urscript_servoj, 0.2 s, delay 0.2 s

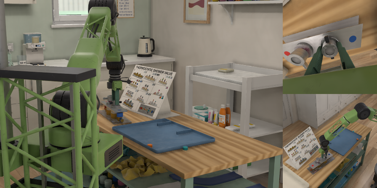R joints -16 58 75 0 47 64, 1000 266 90, 0 0 -100, -74 -67 0, 42. Torso joints 726. Base. Camera -1147 -697 628, 92 34 -20, 35 -94 0
servoj([-0.2762, 1.0122, 1.3140, -0.0025, 0.8120, 1.1105])
rq_move(153)
set_torso([0.726])
set_base([0.000, 0.000, 0.0000])

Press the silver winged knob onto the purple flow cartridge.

servoj([-0.2766, 1.0044, 1.3155, -0.0042, 0.8190, 1.1126])
rq_move(177)
set_base([0.000, 0.000, 0.0002])
